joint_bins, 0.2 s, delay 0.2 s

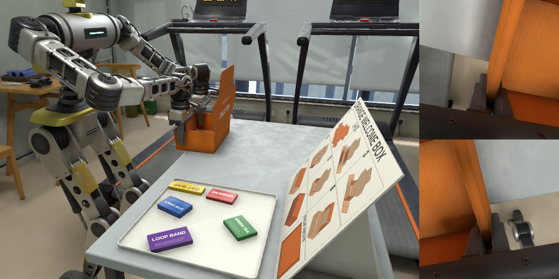R joints 63 11 -85 86 63 -88 72, 411 7 798, 0 -1 -100, 3 -100 1, 9. L joints 30 40 -41 105 49 -101 43, 406 227 799, 1 1 -100, 2 -100 -1, 9. Torso joints 409. Base. Camera 836 -937 1219, -30 88 -38, 95 32 -1

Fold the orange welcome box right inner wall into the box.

135 137 134 131 136 123 121 0 152 122 112 120 138 124 138 1 128 128 128 128
